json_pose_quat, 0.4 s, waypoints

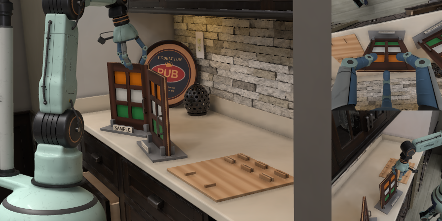R 415 93 345, 17 -12 -98, 89 44 10, 50, tips 0 -33 147, 29 17 146, -29 17 147. Base. Camera -1045 -1320 615, 74 64 -22, 65 -76 -5
{"arm": {"position": [0.415, 0.093, 0.345], "rotation": [0.102, 0.531, 0.841, -0.006], "gripper": 0.050, "thumb": [0.000, -0.033, 0.147], "index": [0.029, 0.017, 0.146], "middle": [-0.029, 0.017, 0.147]}, "base": [0.000, 0.000, 0.000]}

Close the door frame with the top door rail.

{"done": true}
